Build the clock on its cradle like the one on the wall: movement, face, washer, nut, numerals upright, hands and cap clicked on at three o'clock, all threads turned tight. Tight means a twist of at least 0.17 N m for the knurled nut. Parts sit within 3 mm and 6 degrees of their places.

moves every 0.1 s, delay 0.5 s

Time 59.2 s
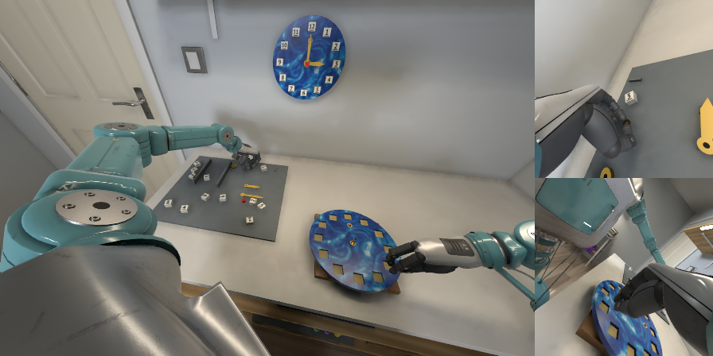C541 R573604292460591508411459518000t515541624i521551626m504550625e600565219 L484615403500600500424500434003t518468606i518442608m506456572e419547336 E547541

L545500448499502500500m500500497e519507510
L545500448499502499500m500500497
L545500449500502499500
L545501448500502500500
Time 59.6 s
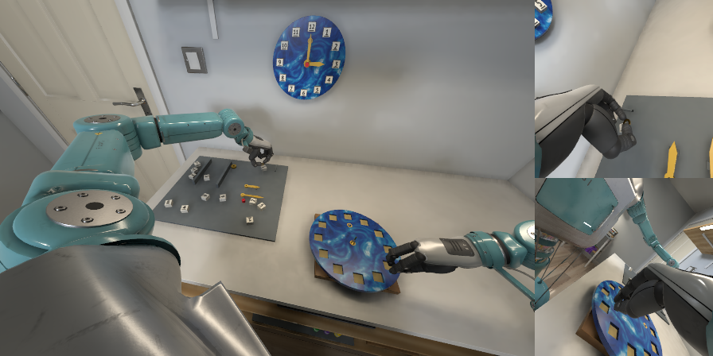C541 R573604292460591508411459518000t515541624i521551626m504550625e600565220 L499603385500600501423500437003t518467607i519442608m506456569e418546336 E547541

L545500448499503500500
L545500448
L544500449500502500500e554515506
L544500449500502500500e558513502
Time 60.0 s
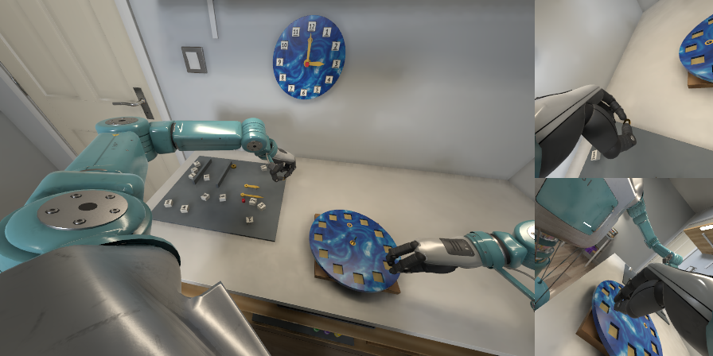C541 R573604292460591508411459518000t515541624i521551626m504550625e600565219 L521602360500600500421500439003t518467607i519442609m506456565e428550340 E547541

L544500450500503500500e560512496
L540501454e555512492
L533503462e546509490
L521506475500501500500
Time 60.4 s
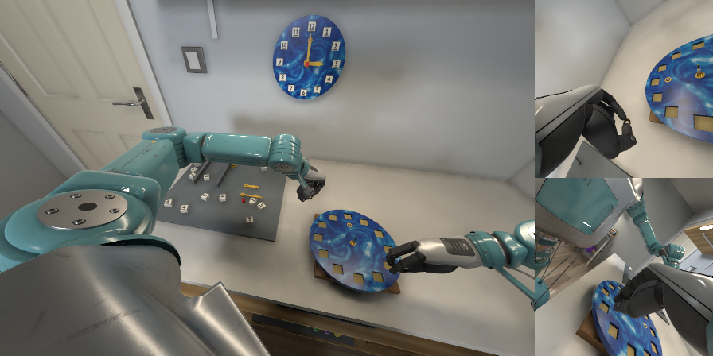C541 R573604292460591508410459518000t515541624i521551626m504550625e600565219 L538602340500600500419500441003t518467607i519442609m506456565e449558344 E547541

L510509488
L502507496
hold
L500500500
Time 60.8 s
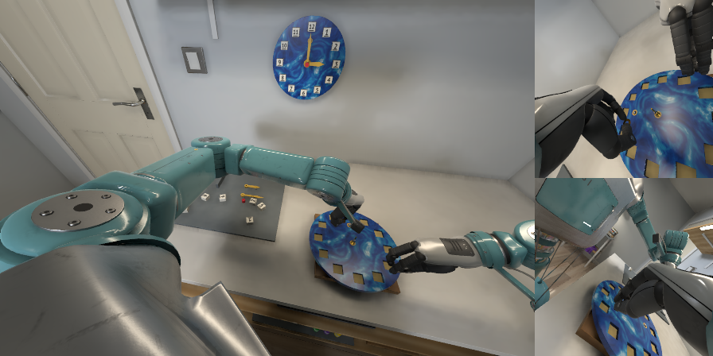C541 R573604292460591508411459518000t515541624i521551626m504550625e600565220 L557603318500600500417500444003t518467607i519442609m506456565e473563341 E547541

hold
hold
hold
L500504500500500499500t500498499i501506497m500499500
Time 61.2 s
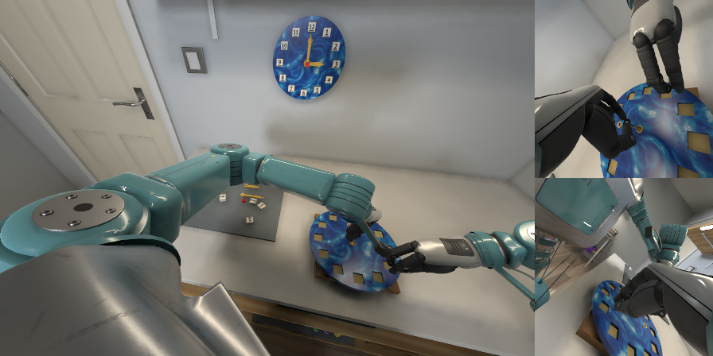C541 R573604292460591508411459518000t515541624i521551626m504550625e600565220 L559606315500600500417500445003t518467607i519442609m506456565e476565339 E547541

L500508500500500498500
L500510500500500497500
L500512500500500497500
L500513501
L500512501
L500511500
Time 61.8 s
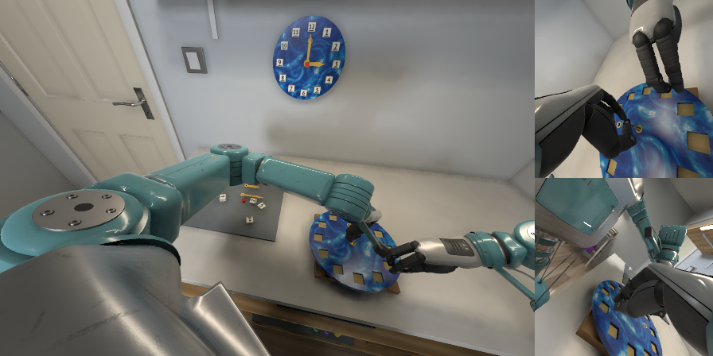C541 R573604292460591508411459518000t515541624i521551626m504550625e600565220 L559607315500600500417500445003t518467607i519442609m506456565e475566339 E547541

L500510500
L500507500
L500505500
hold
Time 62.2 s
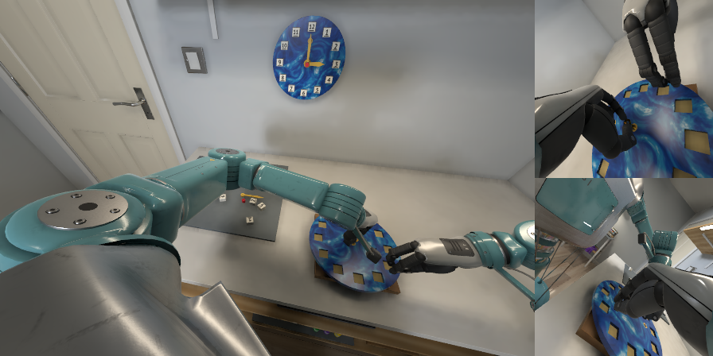C541 R573604292460591508411459518000t515541624i521551626m504550625e600565219 L560612315504600500417503445003t518468607i519443608m506455565e474569338 E547541

hold
hold
hold
hold
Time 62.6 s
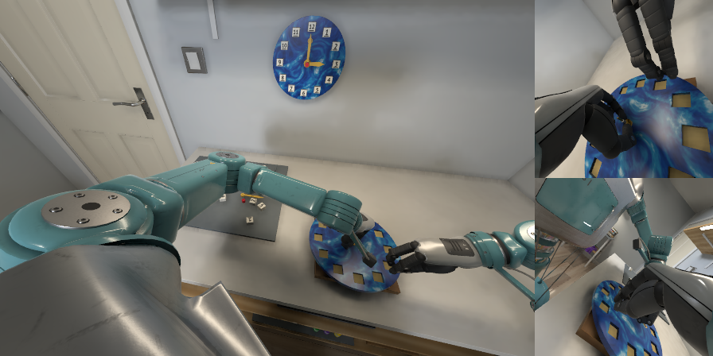C541 R573604292460591508411459518000t515541624i521551626m504550625e600565219 L560615315504600500417503445003t518468607i519443608m506455565e473570338 E547541

L500500500500501500500t500499499i500503498
Lt500499500i500501500
Lt500501500i500499500
Lt500502500i500498500
Lt500503500i500497500
L500497500t499506500i499492500m500501503
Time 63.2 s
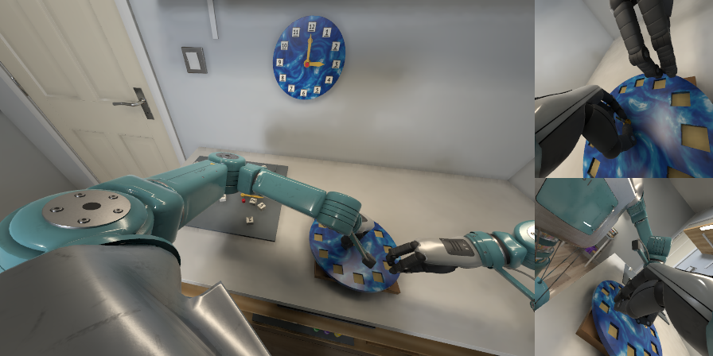C541 R573604292460591508411459518000t515541624i521551626m504550625e600565220 L560616315504600500416503445003t518468607i519443608m506455565e473570338 E547541

L500487500t498510499i498488499m500501506
L498477502t497513500i498485499m500500506
L492471508500498500500t499508500i498489499m500500506
L483471516500495500500t500504500m500500504e485482510
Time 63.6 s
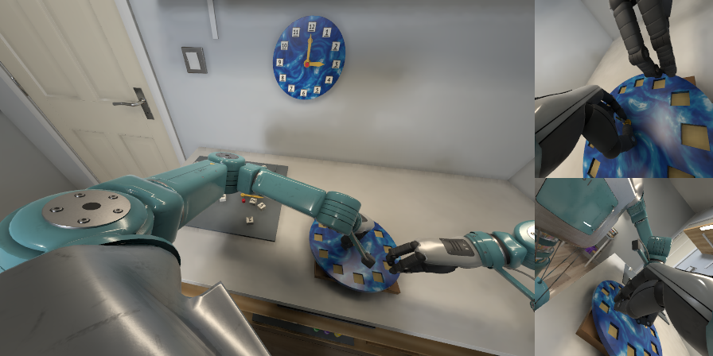C541 R573604292460591508411459518000t515541624i521551626m504550625e600565220 L560616315504600500416503445006t518469607i519441608m506455565e473570338 E547541

L469482529500491500500i499498500e468483511
L458493541500488501500e452487510
L452499547500487501500m500500501e446489505
L450501548500486501500e444487501
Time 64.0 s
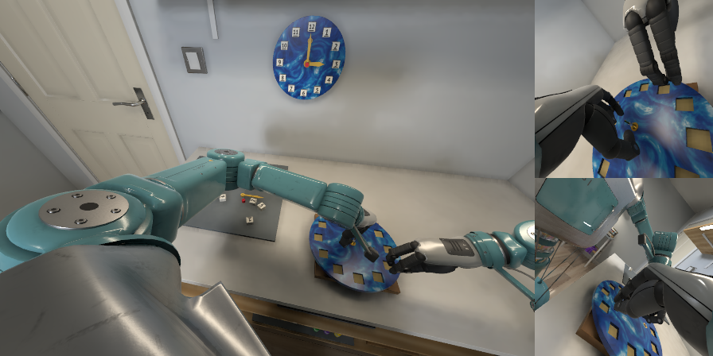C541 R573604292460591508411459518000t515541624i521551626m504550625e600565220 L558607316504600500417503444025t516482607i517426608m506456571e472567340 E547541

L450500548500485501500e446484497
L450500548500485501500e449482494
L450500549500486501500
L450501549500486501500
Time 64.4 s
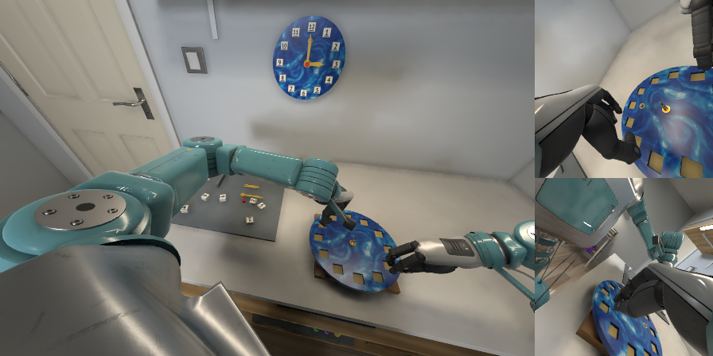C541 R573604292460591508411459518000t515541624i521551626m504550625e600565219 L542603332503600501427503432026t517482607i516424607m506456574e454560343 E547541

L450500548499485501500
L450500548499485500500
L450500549500486500500
L450500549500486501500
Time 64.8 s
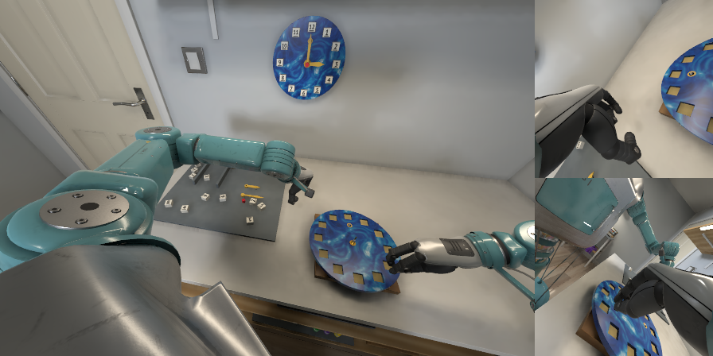C541 R573604292460591508411459518000t515541624i521551626m504550625e600565219 L520602353502600501443502418026t517482607i516424608m506456574e432553341 E547541

L450500548500485501500
L450501548500485501500
L450505549500485501500
L451511548500486500500
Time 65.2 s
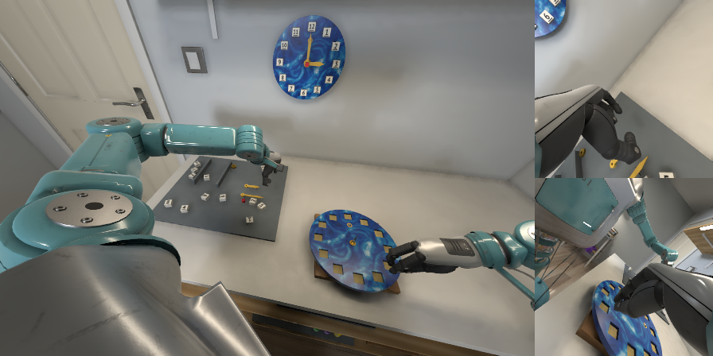C541 R573604292460591508411459518000t515541624i521551626m504550625e600565219 L496602377502600500465501406026t517482607i516424608m506456574e417546335 E547541

L457521542500488500500
L465529534501490501500
L478526521501493501500
L490517509
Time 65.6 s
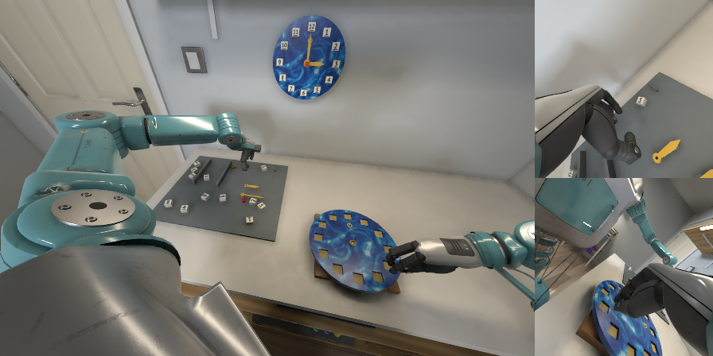C541 R573604292460591508411459518000t515541624i521551626m504550625e600565219 L477603395500600500484500401026t517482607i516424608m506456574e412542332 E547541

L498507503
hold
hold
hold
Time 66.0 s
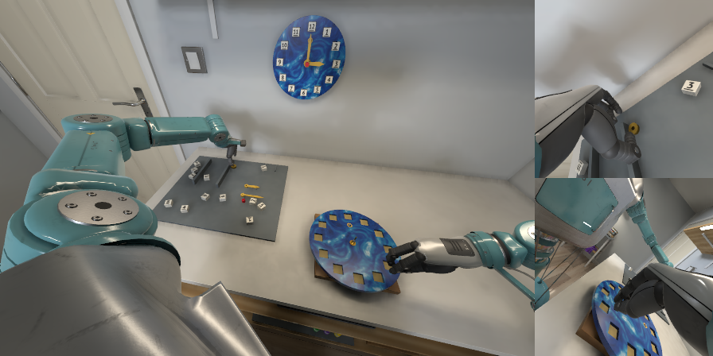C541 R573604292460591508411459518000t515541624i521551626m504550625e600565219 L461613410500600500499500400026t517482607i516424608m506456574e414545333 E547541

hold
L501506499500501500500t500495500i500505500
L501512499500503500500
L501516500499504500500
L501515500499503500500i501505500
